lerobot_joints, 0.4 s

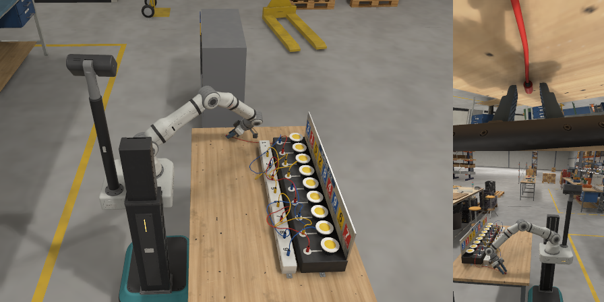R joints 64 59 73 34 82 36, 421 -449 19, 29 64 -71, -91 42 1, 32. Torso joints 550. Base. Camera -1602 -300 1480, 79 -5 -62, -5 -100 1
{"j1.pos": 63.5, "j2.pos": 58.5, "j3.pos": 73.3, "j4.pos": 33.6, "j5.pos": 81.7, "j6.pos": 36.3, "grip.pos": 29, "t1.pos": 549.8, "forward.pos": 0.0, "left.pos": 0.0, "turn_left.pos": 0.0}

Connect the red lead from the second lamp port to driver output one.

{"j1.pos": 63.3, "j2.pos": 58.6, "j3.pos": 73.9, "j4.pos": 33.8, "j5.pos": 81.0, "j6.pos": 36.0, "grip.pos": 29, "t1.pos": 549.8, "forward.pos": -0.1, "left.pos": 0.0, "turn_left.pos": 0.0}
